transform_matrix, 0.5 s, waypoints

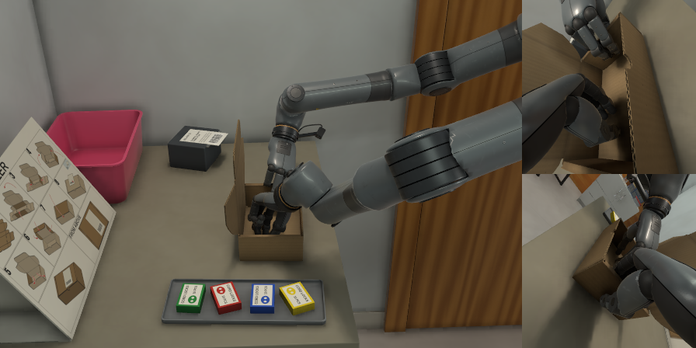R 663 -35 812, 24 20 -95, -27 95 13, 8, tips 16 36 123, 25 60 124, 6 61 124, -14 43 56. L 644 116 801, 25 16 -95, -65 76 -4, 19, tips 16 -29 124, 25 -63 125, 6 -64 125, -13 -40 67. Base. Camera 314 1142 1577, 27 -82 -50, -95 -30 -3
right matrix: -0.934 -0.268 0.238 0.663 -0.223 0.954 0.200 -0.035 -0.280 0.134 -0.951 0.812; gripper: 0.008; thumb: 0.016 0.036 0.123; index: 0.025 0.060 0.124; middle: 0.006 0.061 0.124; ring: -0.014 0.043 0.056
left matrix: -0.714 -0.653 0.251 0.644 -0.634 0.756 0.164 0.116 -0.297 -0.042 -0.954 0.801; gripper: 0.019; thumb: 0.016 -0.029 0.124; index: 0.025 -0.063 0.125; middle: 0.006 -0.064 0.125; ring: -0.013 -0.040 0.067
base: 0.000 0.000 0.000

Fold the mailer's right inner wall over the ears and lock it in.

right matrix: -0.935 -0.265 0.237 0.664 -0.220 0.955 0.199 -0.035 -0.279 0.134 -0.951 0.811; gripper: 0.035; thumb: 0.017 0.022 0.124; index: 0.026 0.073 0.125; middle: 0.006 0.071 0.124; ring: -0.014 0.042 0.061
left matrix: -0.715 -0.653 0.250 0.645 -0.633 0.756 0.166 0.118 -0.298 -0.039 -0.954 0.798; thumb: 0.017 -0.029 0.124; index: 0.025 -0.066 0.125
